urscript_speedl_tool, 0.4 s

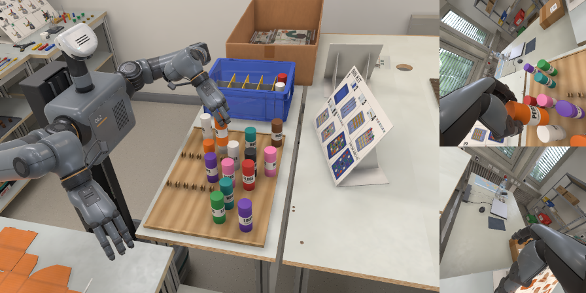R -303 667 531, 0 100 1, 63 1 -77, 96, tips 17 -13 122, 29 106 123, 6 107 125, -18 107 121. L -58 716 1026, 29 94 16, -48 0 88, 36, tips 16 -20 123, 26 -73 125, 6 -72 125, -13 -42 57. Camera 1895, -5 63 77, 100 8 0

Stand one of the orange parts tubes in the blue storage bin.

speedl(in_tool([0.000, 0.000, 0.000, 0.00, 0.00, 0.00]), a=5) # right
rq_move(0) # right
set_thumb([0.000, 0.000, 0.000]) # right
set_index([0.000, 0.000, 0.000]) # right
set_middle([0.000, 0.000, 0.000]) # right
set_ring([0.000, 0.000, 0.000]) # right
speedl(in_tool([-0.217, 0.156, 0.044, 0.01, 0.00, -0.02]), a=5) # left
rq_move(198) # left
set_thumb([0.000, 0.000, 0.000]) # left
set_index([0.000, 0.000, 0.000]) # left
set_middle([0.000, 0.000, 0.000]) # left
set_ring([0.000, 0.000, 0.000]) # left
